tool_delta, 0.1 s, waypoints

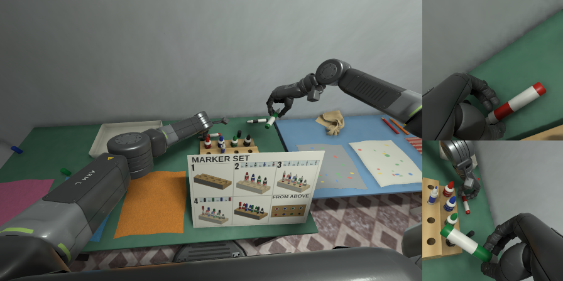R 255 446 487, 0 100 0, -83 0 56, 13, tips 14 29 125, 24 58 125, 6 57 125, -10 43 56, -22 42 51. L -39 662 548, 1 100 -4, 18 -4 -98, 27, tips 15 -26 125, 23 -69 125, 6 -68 125, -10 -40 66, -22 -39 59. Base. Head -4 52. Camera 679, 0 79 61, 100 0 0

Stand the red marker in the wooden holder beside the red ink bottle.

R500500499500500501487t500517495i499494498m499491496r500500500l500500500 L500500500500500500494t500497500i500502500m500503500l500500500 B500499500
